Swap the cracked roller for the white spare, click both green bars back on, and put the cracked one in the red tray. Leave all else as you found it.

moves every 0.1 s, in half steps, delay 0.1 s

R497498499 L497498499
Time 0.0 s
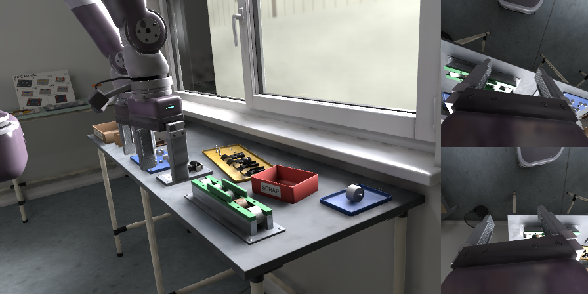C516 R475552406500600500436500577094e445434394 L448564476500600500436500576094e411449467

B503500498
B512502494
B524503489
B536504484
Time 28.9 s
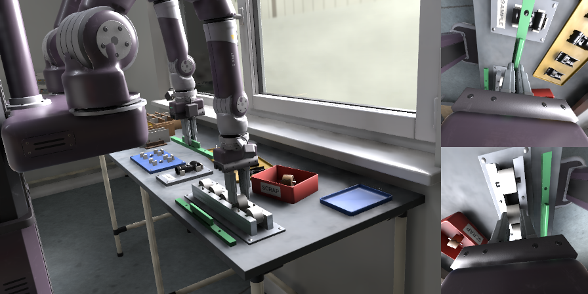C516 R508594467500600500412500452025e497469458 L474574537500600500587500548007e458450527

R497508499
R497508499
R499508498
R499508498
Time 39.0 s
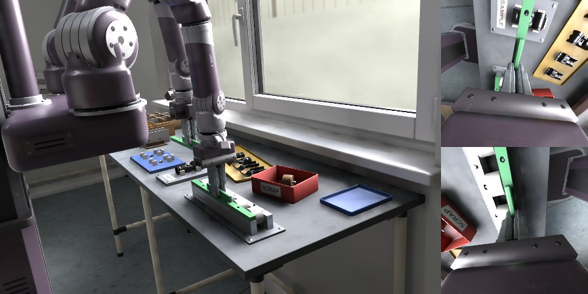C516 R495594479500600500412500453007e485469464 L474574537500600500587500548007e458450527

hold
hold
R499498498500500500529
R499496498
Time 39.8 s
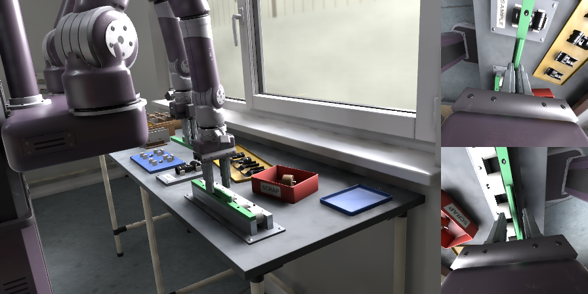C516 R495589478500600500412500452036e484466463 L474574537500600500587500549007e459450527

R532450439 L524502452
R543474417 L535504435
R551486406 L543506421
R551490403 L548508414
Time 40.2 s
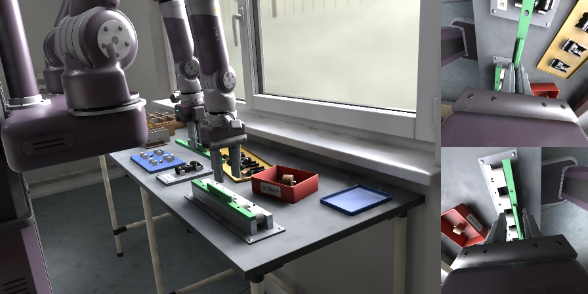C516 R503579464500600501412500452036e488456452 L480575526500600501587500549007e463451520

R550490404 L546508410
R548490405 L546506410
R546490410 L546508413
R544490418 L546508413
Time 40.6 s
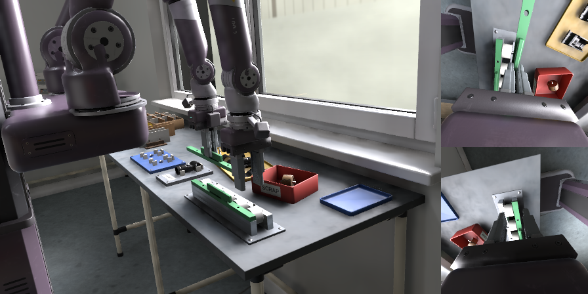C516 R515577443500600501412500453036e497453437 L491577507500600501587500548007e469454506

R532492439 L547508412
R517496461 L546512415
R508498482 L536530432
R502498495 L524544452
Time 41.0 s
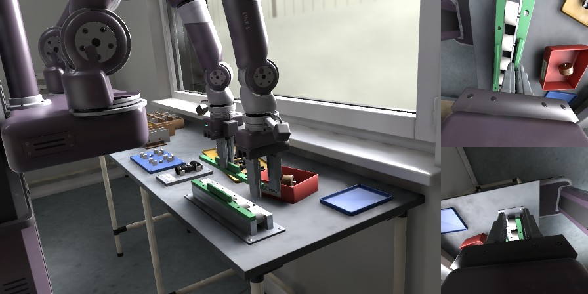C516 R521576431500600501412500452036e500452427 L502581488500600501588500548007e474459492

L511542475
L502530492
R497498502500502500500 L497516499
hold
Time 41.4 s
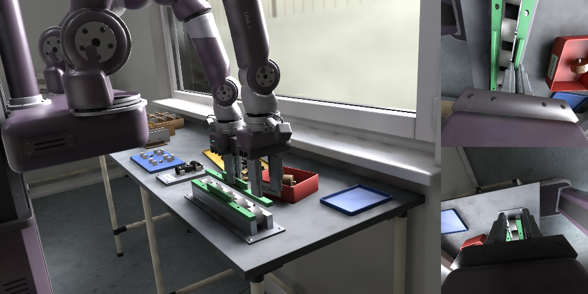C516 R521576431500600500412500453036e501452426 L504589483500600500588500548007e477467487

R497498499500500500500
L498498501
hold
hold
R497498504 L497498502
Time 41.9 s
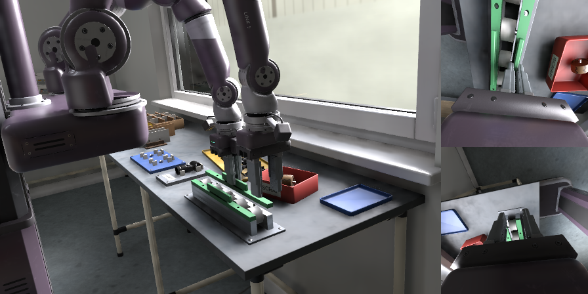C516 R521576431500600500412500453036e501452426 L504589483500600500587500548007e478468487

hold
hold
hold
L497504504
L497510504
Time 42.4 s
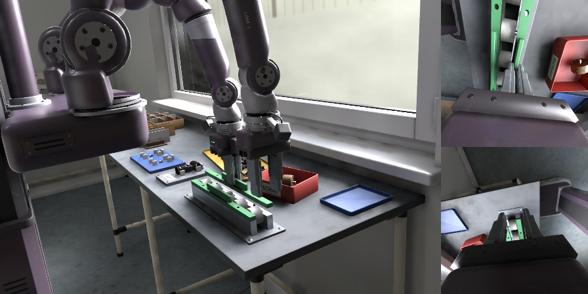C516 R521576431500600500412500453036e501452426 L504589484500600500587500548007e478468487

L496510500
L495506498
L497506499
L498510501
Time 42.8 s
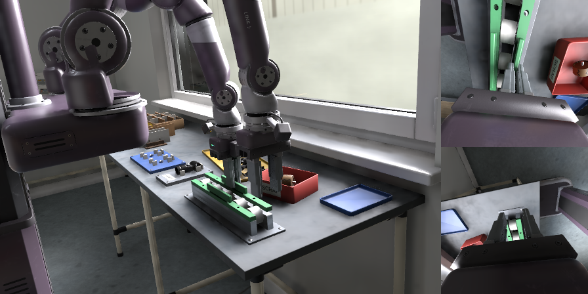C516 R521576431500600500412500453036e501452426 L504591484500600500587500548007e478470487

L498514501
L498516501
L497518502
L497526502
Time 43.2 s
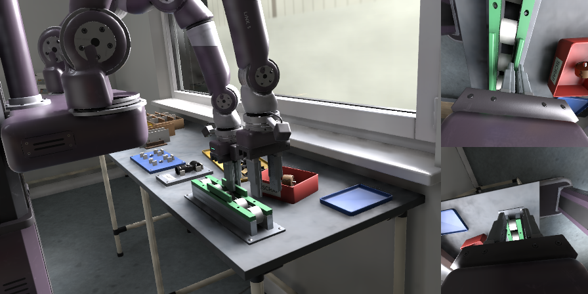C516 R521576431500600500412500453036e501452426 L504593484500600500587500548007e479472487

hold
hold
hold
L497516502
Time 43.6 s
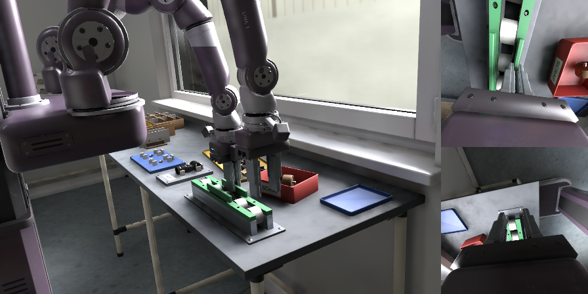C516 R520576431500600500412500453036e501452426 L504593484500600500587500548007e479472487

L497508502
L497502502
L497496502
hold
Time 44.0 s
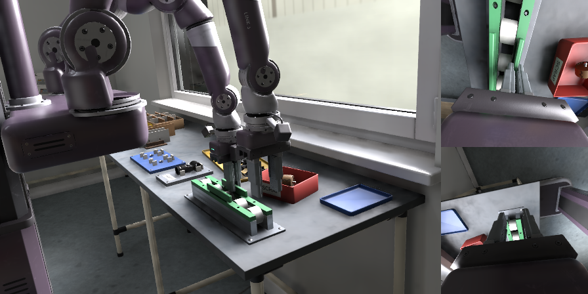C516 R521576431500600500412500453036e501452426 L504593484500600500587500548007e479472487

hold
L498498501500502500529
L498496501
L498486501500500500500
L497472502
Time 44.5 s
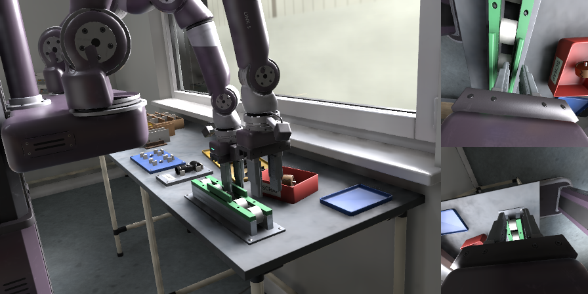C516 R521576431500600500412500453036e501452426 L504593484500600500588500548036e479471487

L493446504
L487424510
L469420522
L453424535
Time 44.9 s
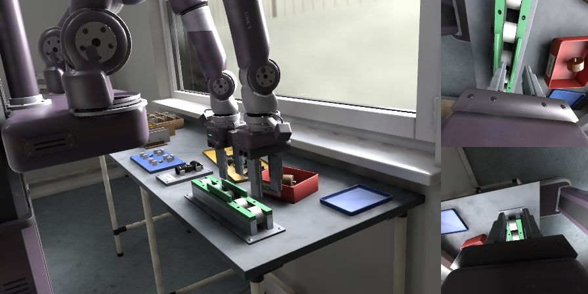C516 R521576431500600500412500453036e501452426 L502582485501600500588499548036e475462488

L445436542
L443450541
L455466530
L472478520
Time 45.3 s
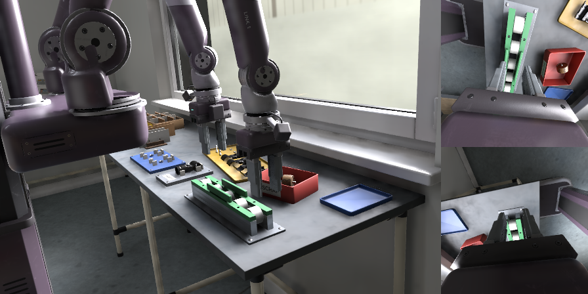C516 R521576431500600500412500453036e501452426 L491568493501600500588499548036e465447494

L485488510
hold
hold
hold
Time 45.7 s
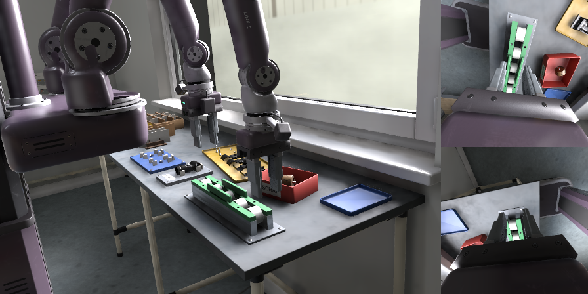C516 R521576431500600500412500453036e501452426 L488565495500600500588500548036e462444496

hold
hold
hold
hold
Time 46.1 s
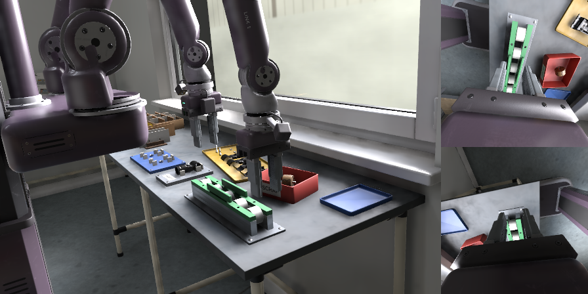C516 R521576431500600500412500453036e501452426 L488565495500600500588500548036e462444496

hold
hold
hold
hold
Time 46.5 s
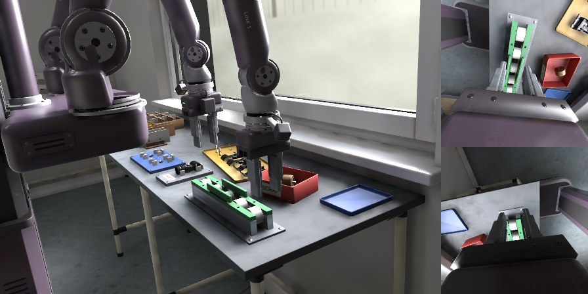C516 R521576431500600500412500453036e501452426 L488565495500600500588500548036e462444496

done
